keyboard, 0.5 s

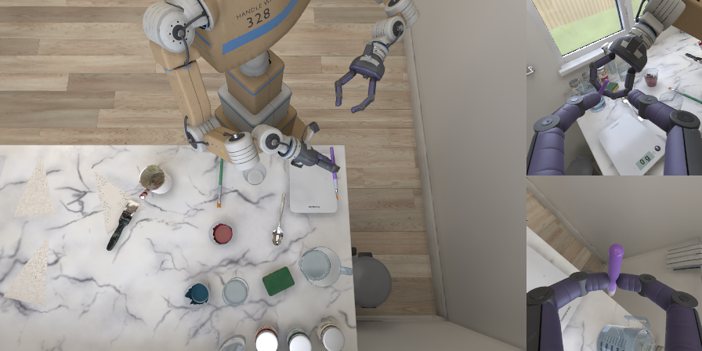R 207 869 237, 83 53 -15, 33 -70 -63, 5, tips 0 -12 130, 0 9 131. L 232 788 388, -49 17 -85, -82 23 52, 29, tips 0 23 146, 0 -23 147. Camera 2028, 0 97 23, 100 0 0

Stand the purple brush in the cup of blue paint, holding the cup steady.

R> d17 r1 w41 i18 q9 j1 x5 thumb 0 1 -1 index 0 -1 -1 L> a12 f25 s47 k2 q9 l9
